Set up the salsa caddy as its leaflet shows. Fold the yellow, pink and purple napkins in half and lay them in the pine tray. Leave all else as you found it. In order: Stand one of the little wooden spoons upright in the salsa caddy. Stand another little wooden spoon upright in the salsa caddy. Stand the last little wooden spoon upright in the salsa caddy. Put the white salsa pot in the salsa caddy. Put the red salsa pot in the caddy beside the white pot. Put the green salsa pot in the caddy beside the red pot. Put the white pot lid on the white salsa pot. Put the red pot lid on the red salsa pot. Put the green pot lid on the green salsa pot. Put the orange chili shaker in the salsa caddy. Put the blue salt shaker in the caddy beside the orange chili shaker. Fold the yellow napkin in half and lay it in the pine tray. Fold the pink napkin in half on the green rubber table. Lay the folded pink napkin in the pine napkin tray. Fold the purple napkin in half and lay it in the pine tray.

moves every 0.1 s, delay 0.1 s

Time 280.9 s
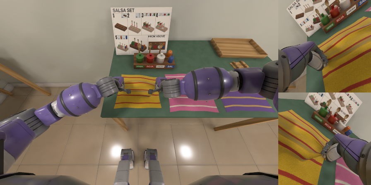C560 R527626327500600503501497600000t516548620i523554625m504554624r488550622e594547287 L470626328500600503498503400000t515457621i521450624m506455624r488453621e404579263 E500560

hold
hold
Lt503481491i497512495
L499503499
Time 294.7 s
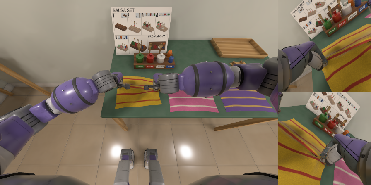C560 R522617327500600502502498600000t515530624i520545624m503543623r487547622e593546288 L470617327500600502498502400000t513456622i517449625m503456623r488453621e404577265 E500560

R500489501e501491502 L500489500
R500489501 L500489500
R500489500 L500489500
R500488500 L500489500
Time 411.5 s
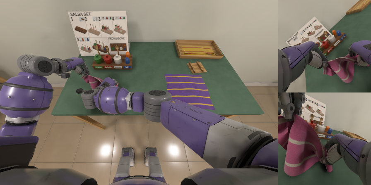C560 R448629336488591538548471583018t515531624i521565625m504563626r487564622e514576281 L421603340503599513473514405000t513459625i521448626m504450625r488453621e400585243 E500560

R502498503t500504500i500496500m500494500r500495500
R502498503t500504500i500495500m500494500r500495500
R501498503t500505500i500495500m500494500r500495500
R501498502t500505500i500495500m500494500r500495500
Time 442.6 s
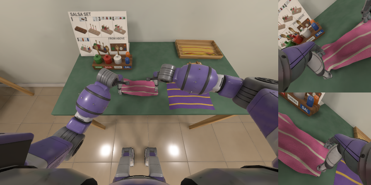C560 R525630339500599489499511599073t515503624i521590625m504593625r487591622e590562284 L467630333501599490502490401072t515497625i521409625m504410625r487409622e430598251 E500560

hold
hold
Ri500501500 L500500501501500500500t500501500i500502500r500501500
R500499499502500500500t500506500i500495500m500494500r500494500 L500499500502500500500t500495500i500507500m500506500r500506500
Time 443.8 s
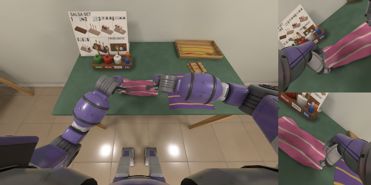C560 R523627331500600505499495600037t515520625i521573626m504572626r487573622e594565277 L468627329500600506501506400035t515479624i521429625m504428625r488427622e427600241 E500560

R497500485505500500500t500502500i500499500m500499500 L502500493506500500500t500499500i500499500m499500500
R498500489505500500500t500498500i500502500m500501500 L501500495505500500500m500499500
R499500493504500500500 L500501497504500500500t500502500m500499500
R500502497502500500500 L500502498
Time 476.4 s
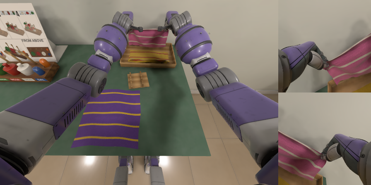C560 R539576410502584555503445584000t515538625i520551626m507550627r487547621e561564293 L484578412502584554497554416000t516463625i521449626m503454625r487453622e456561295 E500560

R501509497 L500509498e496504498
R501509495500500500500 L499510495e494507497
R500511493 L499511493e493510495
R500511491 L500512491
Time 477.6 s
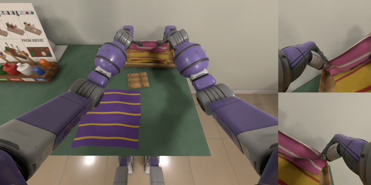C560 R540590399502585553503447585000t515538625i520551626m507550627r487547621e565575284 L484591401502585552497552415000t516463625i521449626m503454625r487453622e451574287 E500560

R500510489498500500500 L500509489499500500500
R501510489 L500510488498500500500
R501510488498500500500 L500509489
R500510489498500500500 L500509490498500500500
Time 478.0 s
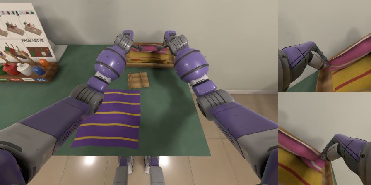C560 R540594394502586551503449586000t515538625i520551626m507550627r487547621e566578280 L484595396502586551497551414000t516463625i521449626m503454625r487453622e450578284 E500560

R500509490498500500500 L500508490498500500500
R500508490497500500500 L500508490497500500500e493504496
R500508490496499500500 L500507491496500500500e491501499
R500508491496499500500 L499507491496500500500e491500499
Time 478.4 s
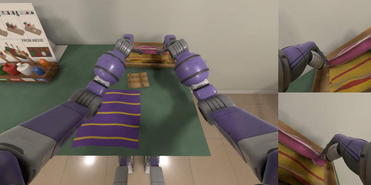C560 R540598389502588547503453588000t515538625i520551626m507550627r487547621e568581277 L484598392502588547497547412000t516463625i521449626m503454625r487453622e447580282 E500560

R501508491496500501500 L500507491496500500500e492501499
R500508491496500501500 L500507491496500501500
R500508491495500500500 L500507491496500501500
R500506492496500500500 L499506492496500500500
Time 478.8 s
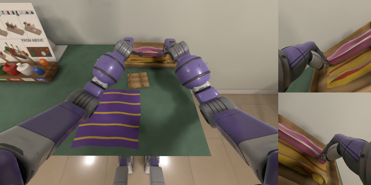C560 R540601386501591542503458591000t515538625i520551626m507550627r487547621e569581276 L484601388501590543497543410000t516463625i521449626m503454625r487453622e445580281 E500560

R500506492496500500500 L499506492496500500500
R500504494 L500504494497500500500
R500503496498500500500 L500503496498500500500
R501502498
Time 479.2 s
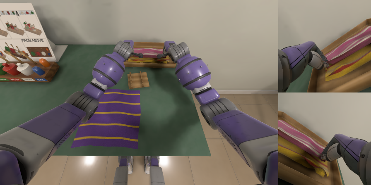C560 R540603382501593538503462593000t515538625i520551626m507550627r487547621e570582274 L484603385501592538497538408000t516463625i521449626m503454625r487453622e445581280 E500560

L500501499499500500500
hold
L500500500
R500500500
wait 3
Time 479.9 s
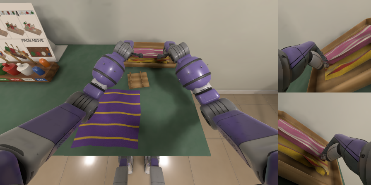C560 R540603382501593537503463593000t515538625i520551626m507550627r487547621e570582274 L484603384501593537497537407000t516463625i521449626m503454625r487453622e445581280 E500560

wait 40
R500500500499500500500r500501500 Lm502507496
R500500499t502523490i500490495m497495496r500506501 L500499499499500500500t502478491i499510496m501501498r500495500e494496503
R500499498498500500500t501503497i501505500m497507499r500515501 L500499498498500500500t500497497i500494500m501488500r500490500e492494504
R500499497497500500500t500489499i501511499m498516500r500517500 L500499498498500500500t499510499i501486500m500481501r500480500e493495504
R500499497497500500500t500485500i501516500m500514500r501511500 L500499497497500500500t499514500i501484500m501486500r500487500
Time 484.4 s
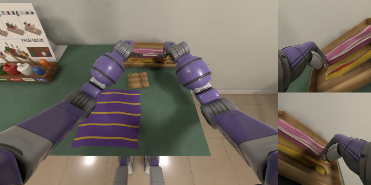C560 R540603381501594535503465594002t515539624i520556625m504557626r487560622e570582275 L484603384501594535497535407004t516462623i521443626m503443625r487443622e442580281 E500560

R500499497497500500500i501514500m500512499r500508500 L500498496497500500500i501488499m501488500r500491500
R500497496496500500500t500494500i500507500m500505499r500505500 L501497495496501500500t500505501m501494500r500495500
R500496496495500500500t500499500i500501500 L500498495495501500500i500500499
R499496495495500501500 L500496495495500500500r500498500
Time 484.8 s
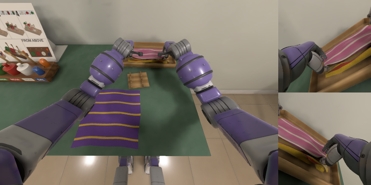C560 R540602379501596529503471596028t515526624i521568625m504568625r487568622e570580276 L484602381501595530496530405027t515474625i521432625m504432625r487432622e441579282 E500560

R500497495495500501500 L500496495495500500500
R500496495495500500500 L500495495495500500500i500500501
R500494496496500500500 L500495496496500500500
R499492496 L500493497497500500500
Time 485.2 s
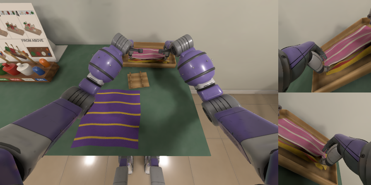C560 R540601377501597522503478597027t515526624i521568625m504568625r487568622e571579277 L484600379501597523496523403027t515474625i521432626m504432625r487432622e441578283 E500560

R500490497499500500500 L500490497e495493505
R500489497 L500489497499500500500e492491506
R500489498499500500500 L500489498e493492505
R500491499 L500491498499500500500e496495504
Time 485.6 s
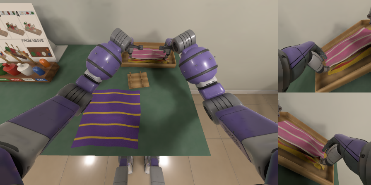C560 R540596376501598521503479598027t515526624i521568625m504568625r487568622e572578278 L484596378501598522496522402027t515474625i521432626m504432625r487432622e439575285 E500560

R500492500 L500492499
hold
hold
L500500500
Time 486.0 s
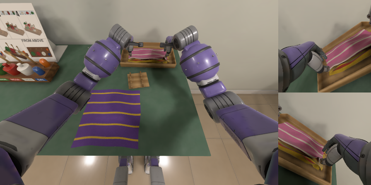C560 R540594376501598521503479598027t515526624i521568625m504568625r487568622e572577279 L484594378501598521496521402027t515474625i521432626m504432625r487432622e439574286 E500560

R500500500
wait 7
R500496498499500500500t500498500i500502500m500502500r500503500 L500496499t500502500i500498500m500499500r500498500
R499491496t500492500i500508500m500508500r500508500 L500491497499500500500t500507500i500493500m500493500r500493500
R499485494t500487500i500513500m500513500r500513500 L499485493499499500500t500512500i500488500m500488500r500488500
R498483491499500500500t500483500i500516500m500516500r500514500 L498483490t500516500i500484500m500484500r500486500
R497484488t500484500i500515500m500515500r500515500 L497484488499499501500t500517500i500484500m500484500r500485500
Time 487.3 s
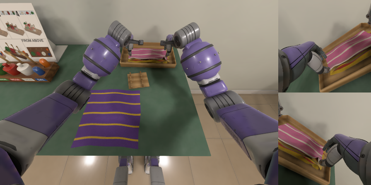C560 R539590374501598520503480598047t515516625i521578625m504578625r487579622e572576279 L484590375501598520497520402045t515483625i521423626m504423625r487422622e438573286 E500560

R496487486498500500500i500510500 L497487486498500501500m500489500r500489500
R495491483e506499498 L496491483498500500500
R494494480498500500500 L495494479498500500500
R494496477498499500500 L495496476498499500500
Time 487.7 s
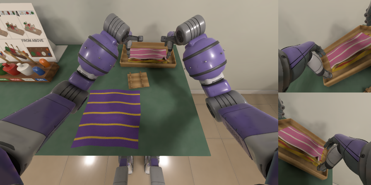C560 R537584367501598518503482598072t515503625i521591626m504590625r487591622e574576278 L482584369500598518497518402073t515497625i521410626m504409625r487409622e435574285 E500560

R493496475498499500500 L494497475497499500500r500499500
R491496472498500500500 L493496472
R490497470497500500500 L492497469498500500500
R489497467 L491497466498500500500
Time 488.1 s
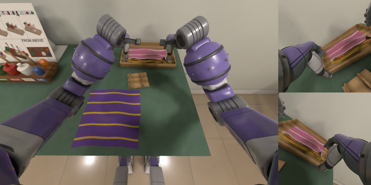C560 R535583357500599516503484599073t515503625i521591626m504591625r487591622e575578276 L480583359500599516498516401073t515498625i521410626m504409625r487409622e432577282 E500560

R489498465498499500500 L490498464497500501500e485506488
R488498462497499500500 L490498461e484506486
R487498461 L489499459497499500500e485507484
R486499459498500500500 L488499458
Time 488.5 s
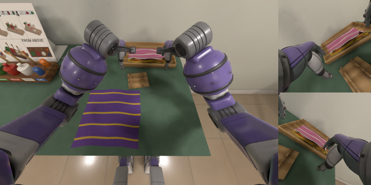C560 R530582342500599513502487599073t515503625i521591626m504591625r487591622e576582272 L476582343500599514498514401073t515498625i521410626m504409625r487408622e425580276 E500560

R487500462497500500500 L489499461498500500500
R488500468 L491500467498500500500
R491500476 L493500476
R495500487 L497500487
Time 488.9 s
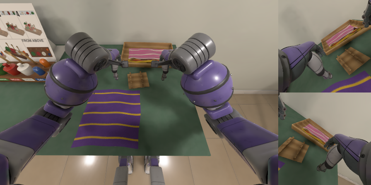C560 R524581324500599511502489599073t515503625i521591626m504591625r487591622e573586267 L471582325500599511499511401073t515498625i521410626m504409625r487408622e419584267 E500560

hold
R500500500 L500501500499500501500
hold
hold
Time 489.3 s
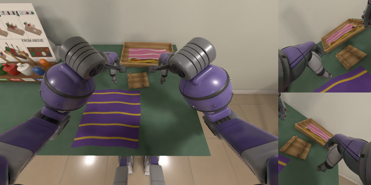C560 R523582322500599511502489599073t515503625i521591626m504591625r487591622e573586267 L471582323500599511499511401073t515498625i521410626m504409625r487408622e419584267 E500560

hold
B496503500
B488510500
B480517500
B472524500
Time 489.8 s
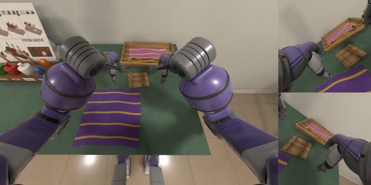C560 R523582322500600510502490599073t515503625i521591626m504591625r487591622e572586267 L470582323499599510499510401073t515498625i521410626m504409625r487408622e418584266 E500560

B466528500
B462532500
B461533500
B460534500
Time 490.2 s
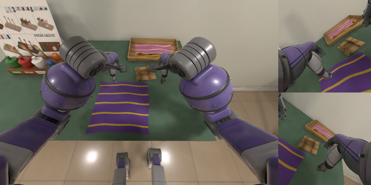C560 R523582322500599510502490599073t515503625i521591626m504591625r487591622e571586265 L471582323499599510499510401073t515498625i521410626m504409625r487408622e417584265 E500560

B462532500
B465530500
B471524500
B477519500
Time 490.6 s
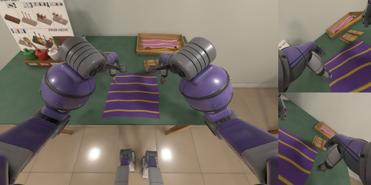C560 R524581322500599511502489599073t515503625i521591626m504591625r487591622e572586267 L471582323500599511499511401073t515498625i521410626m504409625r487408622e418584266 E500560

B485513500
B494506500
hold
hold
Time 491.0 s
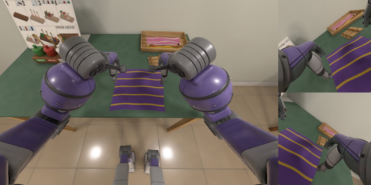C560 R524581322500599511502489599073t515503625i521591626m504591625r487591622e573586268 L471582323500599511499511401073t515498625i521410626m504409625r487408622e419584267 E500560

hold
hold
hold
hold
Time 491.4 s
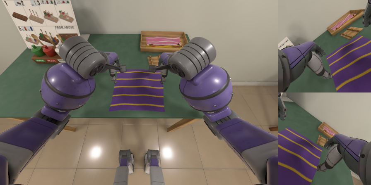C560 R523581322500599510502490599073t515503625i521591626m504591625r487591622e573586268 L471582323500599510499510401073t515498625i521410626m504409625r487408622e419584267 E500560

hold
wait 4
R500505500 L500505500
R500510500499500500500 L500510500499500500500
R501515499498500500500 L500515500498500500500
